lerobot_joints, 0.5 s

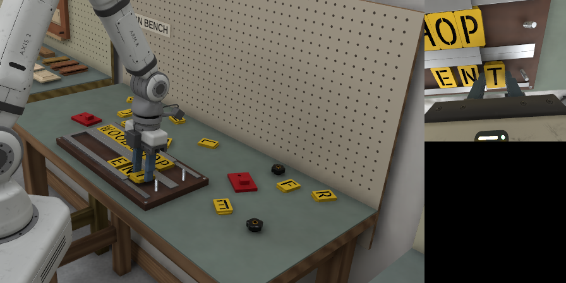R joints 42 21 132 0 32 0, 327 -237 44, -7 6 -100, -67 -74 0, 37. Torso joints 499. Base. Camera -721 -470 651, 90 6 -43, 9 -99 6
{"j1.pos": 41.7, "j2.pos": 21.0, "j3.pos": 132.3, "j4.pos": 0.2, "j5.pos": 32.1, "j6.pos": 0.2, "grip.pos": 33, "t1.pos": 499.1, "forward.pos": 0.0, "left.pos": 0.0, "turn_left.pos": 0.0}

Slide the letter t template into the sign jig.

{"j1.pos": 41.8, "j2.pos": 21.7, "j3.pos": 132.3, "j4.pos": 0.2, "j5.pos": 31.3, "j6.pos": 0.2, "grip.pos": 26, "t1.pos": 499.1, "forward.pos": 0.4, "left.pos": 0.0, "turn_left.pos": 0.0}
